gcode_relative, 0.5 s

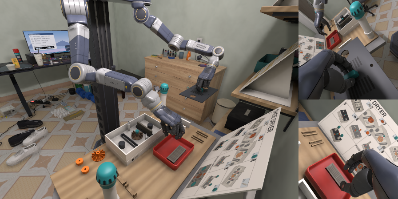R 628 -124 108, 15 0 -99, 91 39 13, 28, tips 15 25 124, 24 68 125, 7 68 125, -10 41 66, -21 40 59. L 541 296 162, 0 0 -100, 0 100 0, 9, tips 15 -35 124, 24 -59 125, 6 -59 125, -10 -41 59, -20 -38 54. Base. Camera 864 -536 529, -59 65 -48, 73 69 4

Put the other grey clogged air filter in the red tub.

T1 G91 G1 X-77.3 Y-9.2 Z5.8 A-2.1 B4.9 C32.6 S27.6
T1 M100 (ring) 0.0 -1.2 0.8
T1 M100 (little) -0.3 -1.2 1.0
T2 G91 G1 X-0.2 Y-0.5 Z0.3 A0.0 B0.0 C0.0 S0.0
